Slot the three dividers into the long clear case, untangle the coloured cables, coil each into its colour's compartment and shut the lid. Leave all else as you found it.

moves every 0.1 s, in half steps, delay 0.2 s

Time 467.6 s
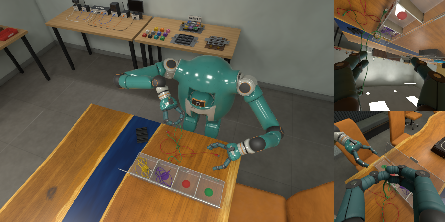C548 R502707412536557426410500456000t500492630i512502631m488503630e422701493 L549750389415553500509514401097t500558646i512443647m488443647e646758431

hold
hold
hold
hold
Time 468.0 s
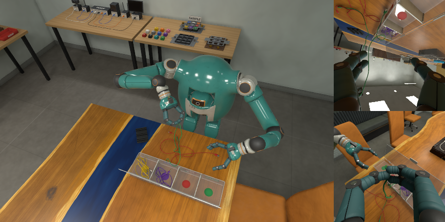C548 R502707412536557426410500456000t500492630i512502631m488503630e422701493 L549750389415553500509514401097t500558646i512443647m488443647e646758431

R500502500
hold
hold
hold
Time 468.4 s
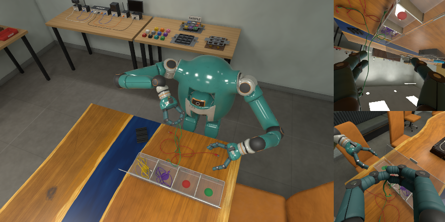C548 R502708412536557426410500456000t500492630i512502631m488503630e422701493 L549750389415553500509514401097t500558646i512443647m488443647e646758431

hold
hold
hold
hold
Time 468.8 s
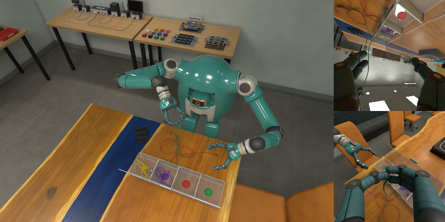C548 R502708412536557426410500456000t500492630i512502631m488503630e422701493 L549750389415553500509514401097t500558646i512443647m488443647e646758431

hold
hold
hold
hold
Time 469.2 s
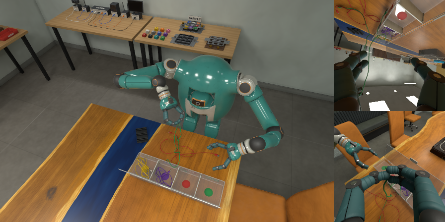C548 R502708412536557426410500456000t500492630i512502631m488503630e422701493 L549750389415553500509514401097t500558646i512443647m488443647e646758431

hold
hold
hold
R501478499494502497500
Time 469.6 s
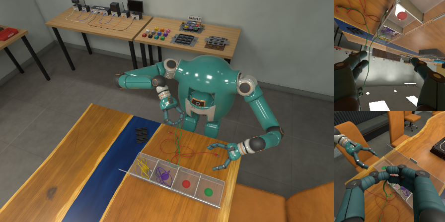C548 R502708412536557426410500456000t500492630i512502631m488503630e422701493 L549750389415553500509514401097t500558646i512443647m488443647e646758431

R503456494487502493500
R503438491483502492500
R504428490480502492500
R504422490479502490500
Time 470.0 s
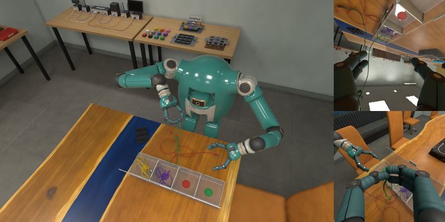C548 R502701411537551423410500457000t500492630i512502631m488503630e422700493 L549750389415553500509514401097t500558646i512443647m488443647e646758431

R504424490477502489500e503484500
R505424489477502489500
R504424487477502489500
R503422486480502489500
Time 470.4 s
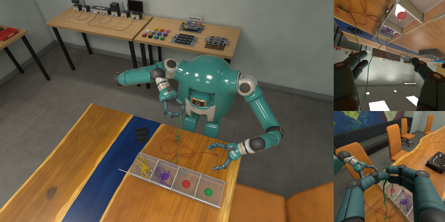C548 R503684409539535415409500458000t500492630i512502631m488503630e423696492 L549750389415553500509514401097t500558646i512443647m488443647e646758431

R500422486483502492500
R500422486484502493500
R501424484484502493500
R500424483484502493500
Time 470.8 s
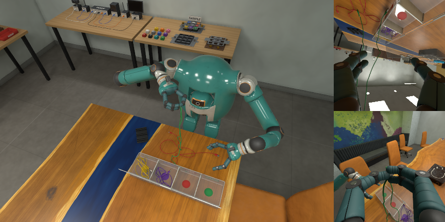C548 R504666406540520410409500460000t500492630i512502631m488503630e426693489 L549750389415553500509514401097t500558646i512443647m488443647e646758431

R500424483484500493500
R500424483486500495500
R498428484486502495500
R500446489489502495500
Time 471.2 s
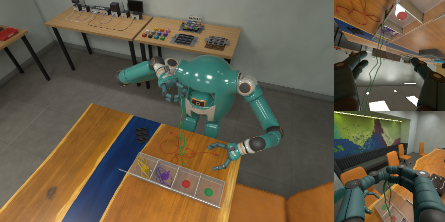C548 R504649402540508409408500460000t500492630i512502631m488503630e429689484 L549750389415553500509514401097t500558646i512443647m488443647e646758431

R500466492493500496500
R499482496
hold
hold
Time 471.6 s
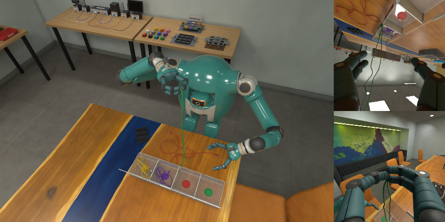C548 R504638400539500408408500461000t500492630i512502631m488503630e432687482 L549750389415553500509514401097t500558646i512443647m488443647e646758431

hold
hold
hold
hold
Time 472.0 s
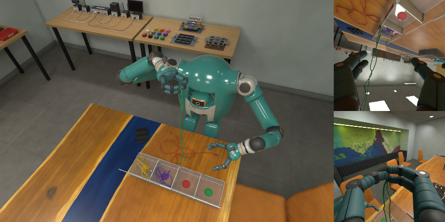C548 R504638400539500408408500461000t500492630i512502631m488503630e432687482 L549750389415553500509514401097t500558646i512443647m488443647e646758431

hold
hold
hold
hold
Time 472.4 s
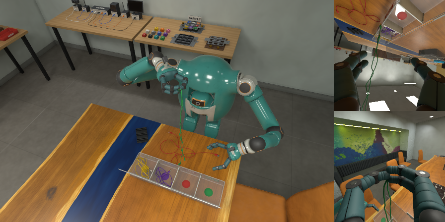C548 R504638400539500408408500461000t500492630i512502631m488503630e432687482 L549750389415553500509514401097t500558646i512443647m488443647e646758431

hold
hold
hold
hold
